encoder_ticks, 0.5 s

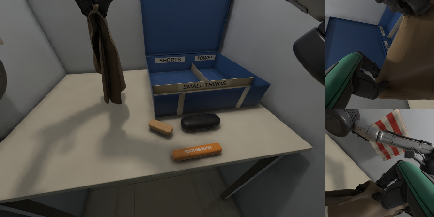R joints 129 5 -70 56 -62 67 132, 586 163 351, 29 31 -90, -18 95 27, 2, tips 15 32 124, 22 49 125, 6 49 127, -13 49 123, -28 49 110. L joints 118 15 -22 39 51 -91 -68, 758 229 350, 51 18 -84, -36 93 -2, 1, tips 20 -36 124, 21 -53 126, 8 -51 127, -12 -48 122, -28 -49 109. Torso joints 103. Base. Head 0 22. Camera 238 1 374, 75 0 -66, 0 -100 0
3513,2105,1247,2685,1347,2806,3550,2,15,32,124,22,49,125,6,49,127,-13,49,123,-28,49,110,3389,2223,1802,2492,2629,1017,1273,1,20,-36,124,21,-53,126,8,-51,127,-12,-48,122,-28,-49,109,103,0,0,2048,2049,2300

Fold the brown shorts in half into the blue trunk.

3514,2107,1247,2691,1346,2805,3554,0,20,67,107,18,29,114,5,38,120,-13,47,121,-28,49,109,3386,2225,1802,2497,2628,1018,1273,0,20,-69,107,19,-33,117,5,-38,119,-13,-48,122,-28,-49,109,103,67,-13,2007,2049,2300
